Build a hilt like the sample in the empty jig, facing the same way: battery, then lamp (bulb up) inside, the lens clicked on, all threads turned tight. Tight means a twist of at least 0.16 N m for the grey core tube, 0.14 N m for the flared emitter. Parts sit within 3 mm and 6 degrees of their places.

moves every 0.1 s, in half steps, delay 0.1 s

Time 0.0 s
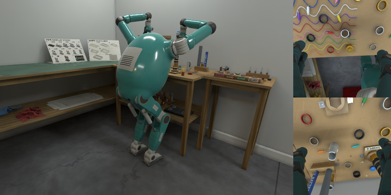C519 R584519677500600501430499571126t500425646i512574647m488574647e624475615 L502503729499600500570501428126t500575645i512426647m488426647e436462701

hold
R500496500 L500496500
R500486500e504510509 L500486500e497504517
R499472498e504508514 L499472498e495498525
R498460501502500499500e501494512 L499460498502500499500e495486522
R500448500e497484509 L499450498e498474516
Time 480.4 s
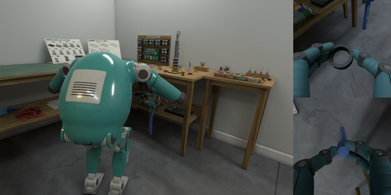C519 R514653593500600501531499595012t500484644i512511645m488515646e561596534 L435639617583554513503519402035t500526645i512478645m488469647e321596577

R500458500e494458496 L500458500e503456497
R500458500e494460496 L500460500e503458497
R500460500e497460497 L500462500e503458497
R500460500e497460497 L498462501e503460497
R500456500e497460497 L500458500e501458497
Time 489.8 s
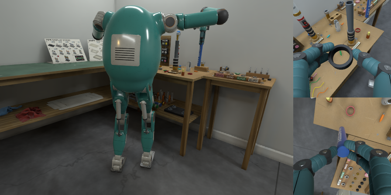C519 R616503628500600500534500594012t500484644i512511645m488515646e619462555 L508492660583554512502518402035t500526645i512478645m488469647e393493658

B528486498
B519490498
B510494499
hold
hold
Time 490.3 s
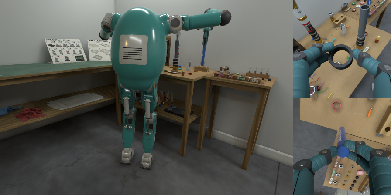C519 R626503640500600500535500594012t500484644i512511645m488515646e629462567 L518492672583554511502518402035t500526645i512478645m488469647e403493671

hold
hold
hold
hold
hold
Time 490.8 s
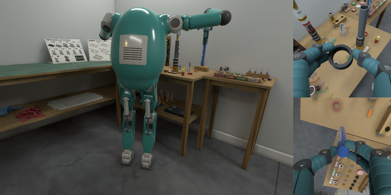C519 R626502639500600500535500594012t500484644i512511645m488515646e629462566 L518492672583554511502518402035t500526645i512478645m488469647e403493671

hold
L520498492
L545496484
L566496478
L578494473
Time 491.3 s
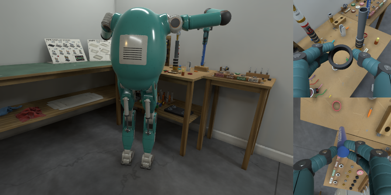C519 R625502639500600500535500594012t500484644i512511645m488515646e629462566 L522491670583554511502518402035t500526645i512478645m488469647e408493673

L581492470
L581492470
L582492469
L582494469
L582494469
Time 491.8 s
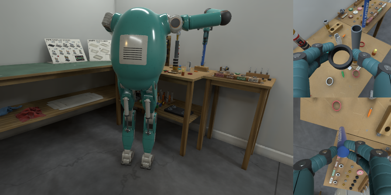C519 R626502639501600500535500594012t500484644i512511645m488515646e629462566 L544490663583554511502518402035t500526645i512478645m488469647e432491677

L581494472500500500500
L581498470
L575504472
L556516480
L536524488
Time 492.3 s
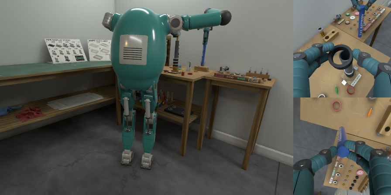C519 R626502639501600500535500594012t500484644i512511645m488515646e629461566 L565489655583554511502518402035t500526645i512478645m488469647e454487675

L515518494
hold
hold
hold
hold
L495504504501500502500
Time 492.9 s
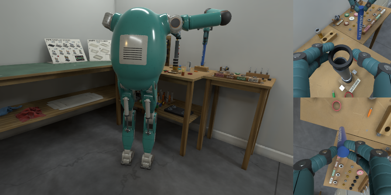C519 R626502639500600500535500594012t500484644i512511645m488515646e629462566 L570492654583554511502518402035t500526645i512478645m488469647e458488673

L490506508500500504500
L490510506500500504500
L493510505501500504500
L496508501
hold
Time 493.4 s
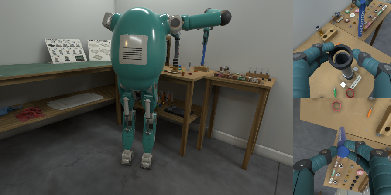C519 R626502639500600500535500594012t500484644i512511645m488515646e629462566 L568495655582557512501519402035t500526645i512478645m488469647e457488673

hold
L499502498
L499504498
L499506498
L499508498
L500508500
